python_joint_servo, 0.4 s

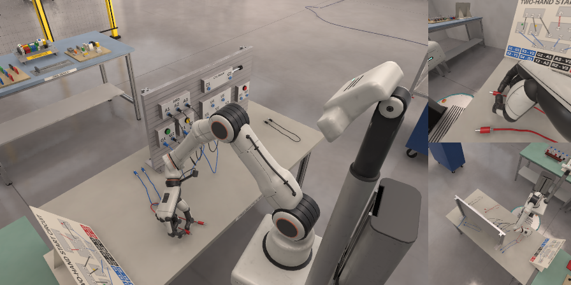R joints 7 43 102 11 88 -131, 444 78 33, -55 3 -84, 6 100 0, 0, tips 24 51 154, 26 78 157, 9 64 89, -14 60 80, -31 59 72. Torso joints 531. Base. Camera -31 654 1093, 40 -67 -63, -85 -52 1
arm.servo_j([0.122, 0.742, 1.788, 0.191, 1.534, -2.283])
arm.gripper.move(0.000)
arm.move_thumb(0.024, 0.051, 0.154)
arm.move_index(0.026, 0.078, 0.157)
arm.move_middle(0.009, 0.064, 0.089)
arm.move_ring(-0.014, 0.060, 0.080)
arm.move_little(-0.031, 0.059, 0.072)
torso.move(0.531)
base.move(0.000, 0.000, 0.000)

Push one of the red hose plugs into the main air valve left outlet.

arm.servo_j([0.139, 0.588, 1.756, 0.151, 1.564, -2.058])
arm.move_thumb(0.025, 0.059, 0.151)
arm.move_index(0.027, 0.071, 0.154)
arm.move_ring(-0.015, 0.060, 0.080)
arm.move_little(-0.030, 0.059, 0.073)
